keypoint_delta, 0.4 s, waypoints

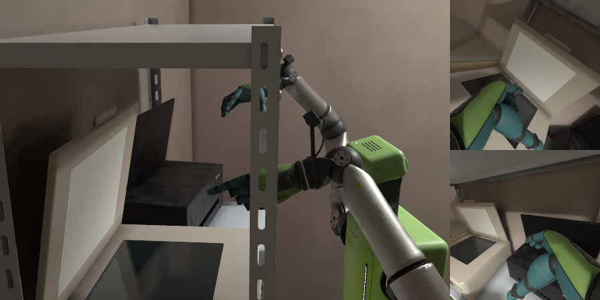R 58 282 1397, -16 67 -72, -96 -27 -4, 96, tips 15 -12 123, 21 106 124, 4 106 125, -13 107 122, -28 104 102. L 14 337 951, -68 36 64, 69 0 73, 71, tips 16 12 123, 15 -105 124, 6 -44 74, -10 -41 66, -21 -39 59. Camera 640, 0 27 96, 100 1 0

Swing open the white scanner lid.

L501500500504504502497504496t500500500i500501500m500500500r500500499l500500500
